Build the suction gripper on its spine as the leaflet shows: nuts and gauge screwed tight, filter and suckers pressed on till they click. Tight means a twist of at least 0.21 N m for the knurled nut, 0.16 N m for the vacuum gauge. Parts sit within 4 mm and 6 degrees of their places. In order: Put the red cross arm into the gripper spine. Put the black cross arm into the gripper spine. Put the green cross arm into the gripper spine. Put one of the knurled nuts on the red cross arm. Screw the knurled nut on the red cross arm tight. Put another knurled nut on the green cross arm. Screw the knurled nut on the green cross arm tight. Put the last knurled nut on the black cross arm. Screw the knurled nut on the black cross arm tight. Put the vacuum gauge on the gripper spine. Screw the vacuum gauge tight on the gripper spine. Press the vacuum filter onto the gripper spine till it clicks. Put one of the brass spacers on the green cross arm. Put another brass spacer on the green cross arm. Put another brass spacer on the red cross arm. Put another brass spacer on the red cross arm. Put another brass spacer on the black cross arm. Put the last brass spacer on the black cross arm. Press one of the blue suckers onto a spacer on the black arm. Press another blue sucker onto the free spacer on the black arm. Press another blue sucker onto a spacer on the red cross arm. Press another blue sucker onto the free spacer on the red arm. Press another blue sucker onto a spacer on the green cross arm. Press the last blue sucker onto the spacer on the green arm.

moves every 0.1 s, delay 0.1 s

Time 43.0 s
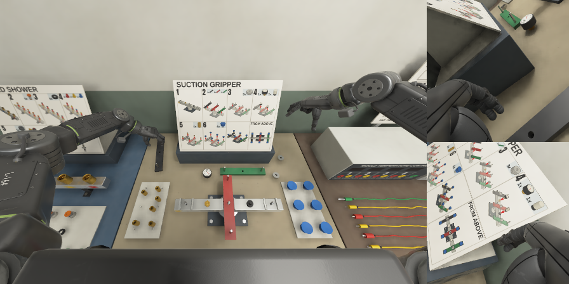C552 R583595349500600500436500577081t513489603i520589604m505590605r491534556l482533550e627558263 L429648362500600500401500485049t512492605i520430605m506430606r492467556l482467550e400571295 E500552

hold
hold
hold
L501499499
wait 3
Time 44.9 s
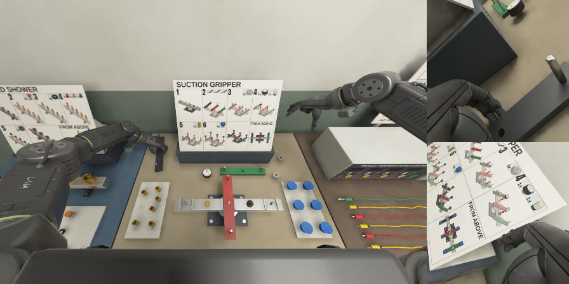C552 R583595349500600500436500577081t513489603i520589604m505590605r491534556l482533550e627558263 L431663359500600499401500484035t512485605i520438605m506438606r492467556l482467550e404580295 E500552

Lt500499500i500501500m500501500
Lt501488498i499505499m500506498r500500499
L499500499t502476494i499510497m499511496r500500497l500500498
Lt503470490i498515496m499515494
Ll501500498
Lt503470490i498516496m499516494r500500498l501499498
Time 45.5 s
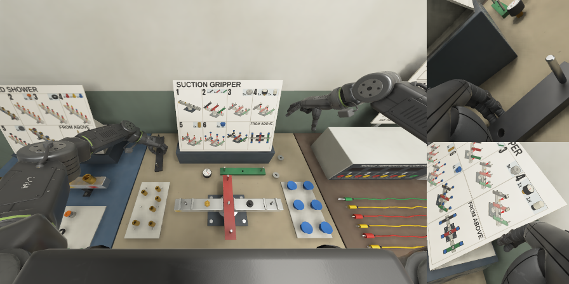C552 R583595349500600500436500577081t513489603i520589604m505590605r491534556l482533550e627558263 L431663359500600500401500484031t513483604i520440605m505440605r492467553l482467548e404580295 E500552

L500495499t503471490r500500498
L500487499r500500498l500500498
L500475499
L500462499r500500498l500500498
L499449498
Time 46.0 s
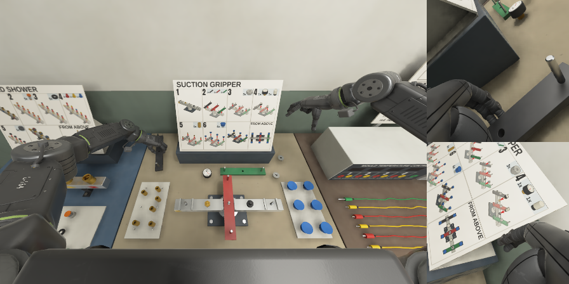C552 R583595349500600500436500577081t513489603i520589604m505590605r491534556l482533550e627558263 L431660359500600500401500484030t513483605i519440605m505440605r492467551l482467546e402578294 E500552

L499439498
L499432499t502470489r500499498l500499499e481465490
L500429499e484464491
L500428499e487464491
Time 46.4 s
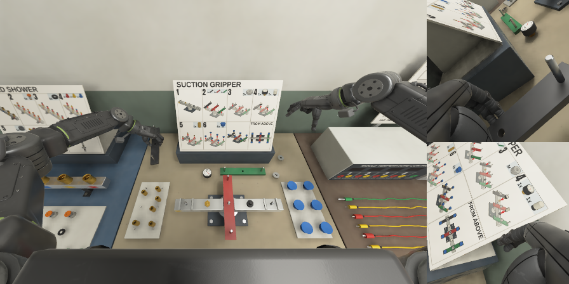C552 R583595349500600500436500577081t513489603i520589604m505590605r491534556l482533550e627558263 L430642359500600500401500483030t513483605i519440605m504440605r492466549l482467544e395567291 E500552

L500428498e490466493
L500431498t501471490r500499499l500499499e492471493
L500436498e496475496
L500446498e498480498
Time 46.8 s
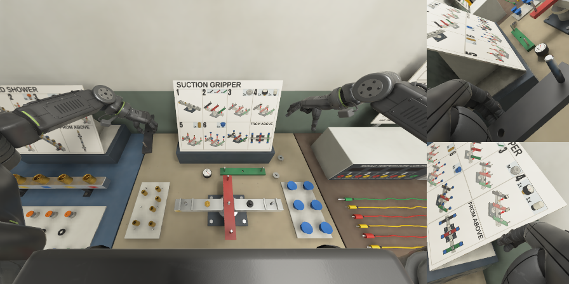C552 R583596349500600500436500577081t513489603i520589604m505590605r491534556l482533550e627558263 L430619359500600500401500484030t513483604i519440605m504440605r492466548l482466543e390556288 E500552

L500457499e500484499
L500471499
L500484499
hold
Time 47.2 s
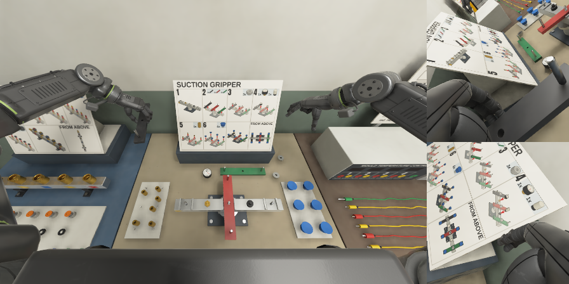C552 R583595349500600500436500577081t513489603i520589604m505590605r491534556l482533550e627558263 L430603359500600500401500484030t512483604i519440605m504440605r492465547l482465543e389550286 E500552

hold
hold
B499499500
B495493500
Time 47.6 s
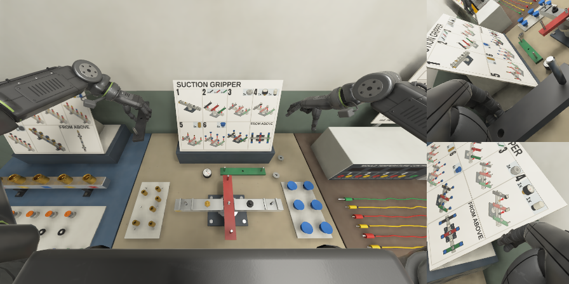C552 R583595349500600500436500577081t513489603i520589604m505590605r491534556l482533550e627558263 L430602359500600500401500484030t512483604i519440605m504440605r492465547l482465543e389549286 E500552

B487482500
B477469500
B470460500
B466455500
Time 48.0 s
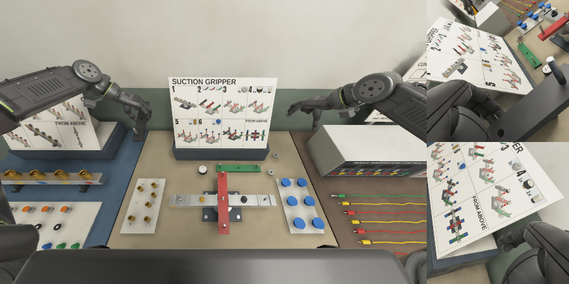C552 R584595348500600500436500577081t513489603i520589604m505590605r491534556l482533550e627558262 L432602358500600499401500484030t512483604i519440605m504440605r492465547l482465543e389549286 E500552

B466455500
B470460500
B478469500
L495502502500500499500 B487482500
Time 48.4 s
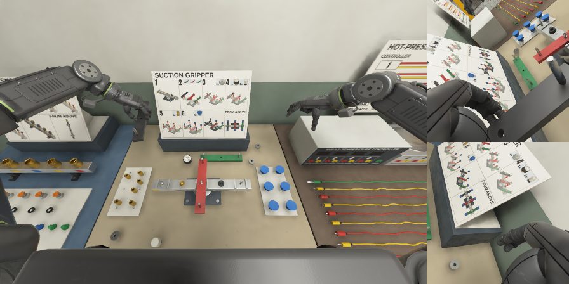C552 R583595349499600500436499577081t513489603i520589604m505590605r491534556l482533550e624558266 L430601359499600500401499484030t512483604i519440605m504440605r492465547l482465543e386550289 E500552

L495501502
hold
hold
hold
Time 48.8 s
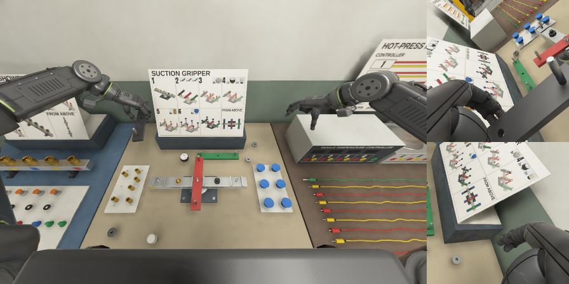C552 R582595349500600500436500577081t513489603i520589604m505590605r491534556l482533550e627558264 L430602359500600500401500484030t512483604i519440605m504440605r492465547l482465543e390550286 E500552

hold
hold
hold
hold
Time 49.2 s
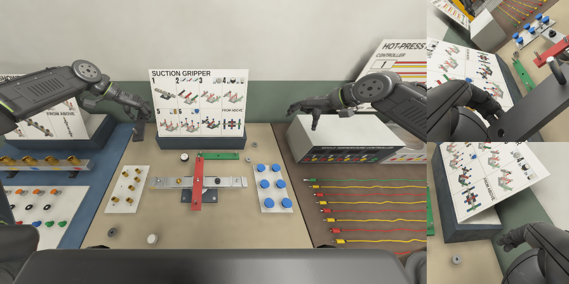C552 R583595349500600500436500577081t513489603i520589604m505590605r491534556l482533550e627558263 L430601359500600500401500484030t512483604i519440605m504440605r492465547l482465543e389549287 E500552

hold
hold
hold
hold
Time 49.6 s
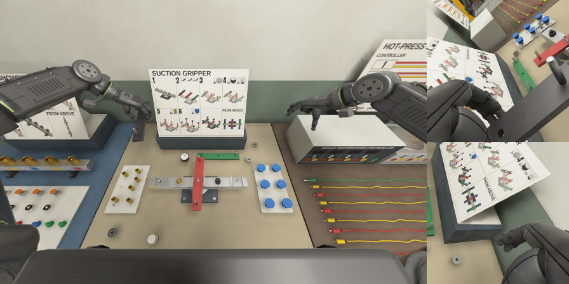C552 R583595349500600500436500577081t513489603i520589604m505590605r491534556l482533550e627558263 L430602359500600500401500484030t512483604i519440605m504440605r492465547l482465543e389549286 E500552

L503498492
L505498486500501500500
L508502476500502500500
L511507467500503500500
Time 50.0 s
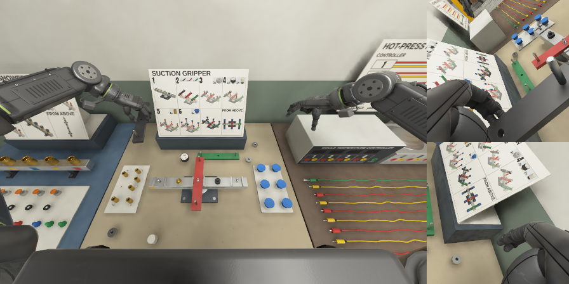C552 R583595349500600500436500577081t513489603i520589604m505590605r491534556l482533550e627558263 L431602356500600500401500484030t512483604i519440605m504440605r492465547l482465543e388549285 E500552

L514513457500504500500
L517518450500505500500
L519522446500505500500e484506472
L520525444500505500500e487506475
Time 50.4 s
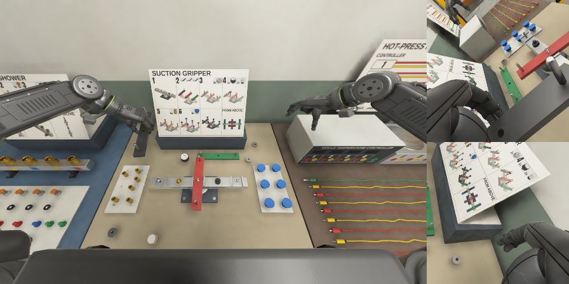C552 R583595349500600500436500577081t513489603i520589604m505590605r491534556l482533550e627558263 L436607343500600500401500489030t512483604i519440605m504440605r492465547l482465543e383551277 E500552

L521527443500506499500e488506475
L520528443499506499500
L519529446499506499500
L518530450499505500500
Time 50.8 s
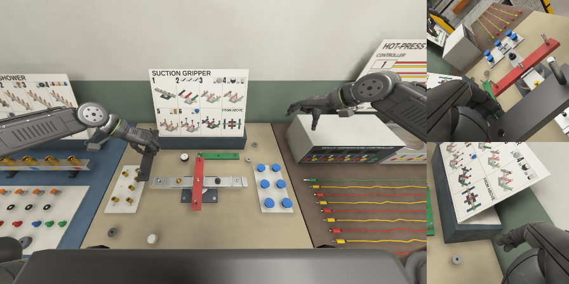C552 R583595349500600500436500577081t513489603i520589604m505590605r491534556l482533550e627558263 L443616325500600501400500495030t511483604i519440605m504440605r492465547l482465543e378553268 E500552

L515531458500505500500
L512530467
L507526480
L503520489500502500500
